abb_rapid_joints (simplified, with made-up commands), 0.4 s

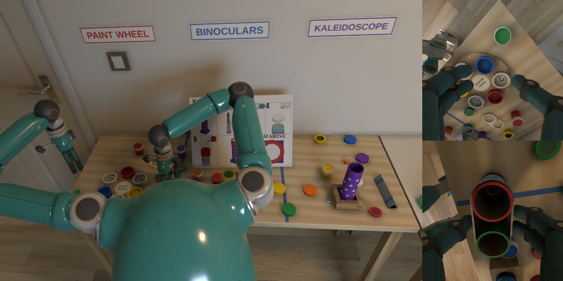R joints 140 40 -83 124 107 -77 131, 318 30 101, 0 1 -100, 95 -32 -1, 46, tips 0 -32 145, 12 32 147, -12 31 147. L joints 148 110 -92 121 -66 103 72, 390 360 205, -1 0 -100, 88 48 0, 50, tips 0 34 145, 12 -33 146, -12 -33 147. Torso joints 318. Base. Camera -467 -78 984, 74 -6 -67, -14 -99 -7
T_ROB_R: MoveAbsJ [139.8,39.8,-83.4,123.5,107.1,-77.3,130.6], v10, fine, tool0;
T_ROB_R: g_MoveTo 46.4;
T_ROB_R: Set_thumb [0.0,-32.2,145.3];
T_ROB_R: Set_index [11.5,31.7,146.7];
T_ROB_R: Set_middle [-11.5,31.0,146.6];
T_ROB_L: MoveAbsJ [147.8,109.6,-92.0,120.8,-65.8,102.7,71.9], v10, fine, tool0;
T_ROB_L: g_MoveTo 50.1;
T_ROB_L: Set_thumb [0.0,33.9,145.1];
T_ROB_L: Set_index [11.5,-33.5,146.2];
T_ROB_L: Set_middle [-11.5,-33.0,146.9];
Set_torso [317.5];
Set_base [0.0,0.0,0.0];

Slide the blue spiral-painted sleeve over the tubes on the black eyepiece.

T_ROB_R: MoveAbsJ [137.5,38.5,-85.7,124.4,103.1,-75.4,132.1], v80, fine, tool0;
T_ROB_R: g_MoveTo 51.5;
T_ROB_R: Set_thumb [0.0,-35.5,145.4];
T_ROB_R: Set_index [11.5,34.9,146.7];
T_ROB_R: Set_middle [-11.5,34.2,146.7];
T_ROB_L: g_MoveTo 50.8;
T_ROB_L: Set_thumb [0.0,33.4,145.4];
T_ROB_L: Set_index [11.5,-33.3,146.1];
T_ROB_L: Set_middle [-11.5,-33.4,146.9];
Set_base [-0.2,0.0,0.0];
